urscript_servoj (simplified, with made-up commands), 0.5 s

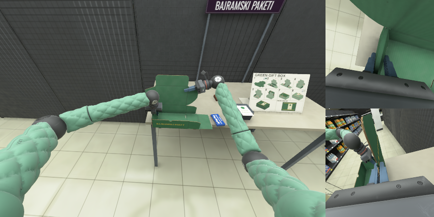R joints 38 27 -12 87 100 -84 -54, 872 -223 217, 10 95 -30, 99 -12 -5, 3. L joints 69 28 -81 97 53 -81 63, 834 -1 44, 34 -6 -94, -11 -99 2, 24. Torso joints 652. Base. Camera 148 -9 643, 78 -6 -63, -7 -100 0
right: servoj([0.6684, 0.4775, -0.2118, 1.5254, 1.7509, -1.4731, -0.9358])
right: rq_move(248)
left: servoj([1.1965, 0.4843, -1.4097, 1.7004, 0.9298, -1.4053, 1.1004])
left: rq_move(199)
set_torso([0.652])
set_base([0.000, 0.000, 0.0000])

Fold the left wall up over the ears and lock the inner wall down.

right: servoj([0.6669, 0.4736, -0.2143, 1.5128, 1.7623, -1.4839, -0.9319])
right: rq_move(255)
left: servoj([1.2019, 0.4830, -1.4170, 1.6997, 0.9229, -1.4262, 1.1047])
left: rq_move(226)
set_base([0.000, 0.000, 0.0002])
